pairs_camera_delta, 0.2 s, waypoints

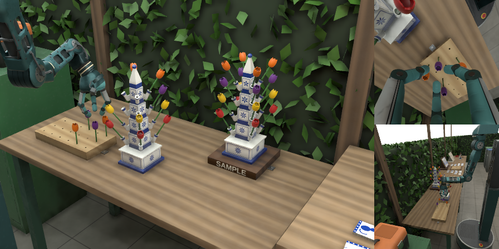R -346 -52 1584, -1 88 48, -96 -13 23, 36, tips 0 -26 152, 23 13 153, -23 13 153. Base. Camera 836, -1 -89 -45

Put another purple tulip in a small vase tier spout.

position x=-7 y=+28 z=+22 rotation rx=-1.9 ry=-0.7 rz=-1.7 grip=+1 thumb thumb_x=+0 thumb_y=+0 thumb_z=+0 index index_x=+0 index_y=+0 index_z=+0 middle middle_x=+0 middle_y=+0 middle_z=+0 | base forward=+0 left=+0 turn_left=+0.0
